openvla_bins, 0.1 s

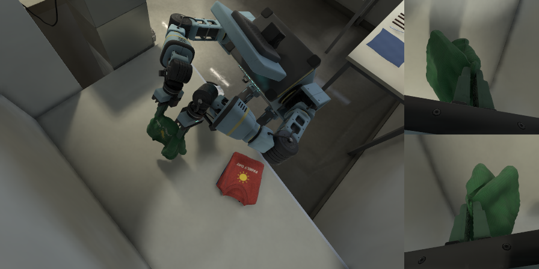R -170 -88 893, -45 62 64, 62 -30 72, 7. L -83 1 865, -46 62 64, -62 30 -73, 6. Base. Camera 1117, 8 -39 -92

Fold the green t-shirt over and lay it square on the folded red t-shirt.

128 128 128 128 128 128 18 128 128 128 128 128 128 12 127 131 130
